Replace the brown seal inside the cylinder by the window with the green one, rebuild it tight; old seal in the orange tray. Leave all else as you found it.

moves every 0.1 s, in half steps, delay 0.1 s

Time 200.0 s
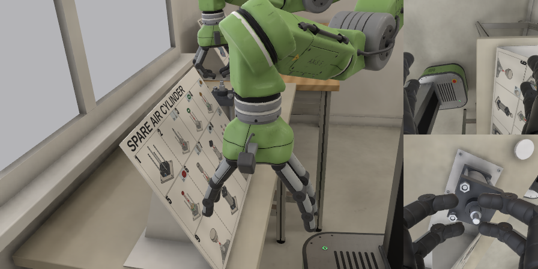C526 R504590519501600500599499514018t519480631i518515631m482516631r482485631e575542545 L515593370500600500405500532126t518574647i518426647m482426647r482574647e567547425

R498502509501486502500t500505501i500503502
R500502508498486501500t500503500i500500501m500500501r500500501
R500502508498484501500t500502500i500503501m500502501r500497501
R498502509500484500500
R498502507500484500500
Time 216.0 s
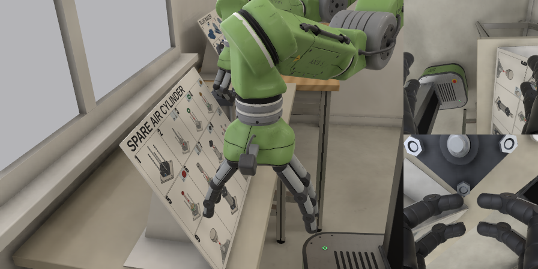C526 R517600501500600500587500549014t518484632i518514631m482514631r482486630e583549540 L515593369500600500405500532126t518574647i518426647m482426647r482574647e567547425

Rt500504498
hold
hold
R489496491
R478498481
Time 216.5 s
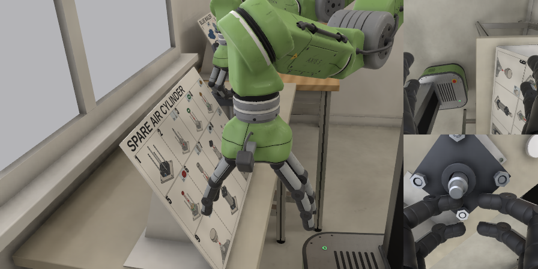C526 R514601507501600500587500549013t518485631i518514630m482514631r482486630e582549542 L514593371500600500405500532126t518574647i518426647m482426647r482574647e567547425

R492498465
R519500457
R537498471t500499500i500499500
R543500490
R514498527
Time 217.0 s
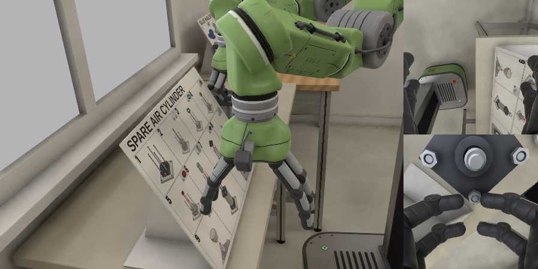C526 R514601500501600500587499549014t518486630i518516631m482514631r482486630e580548539 L514593371500600500405500532126t518574647i518426647m482426647r482574647e567547425

R486500546
R465502539t500503499
R468504511t500504499
R491498476
R522498454
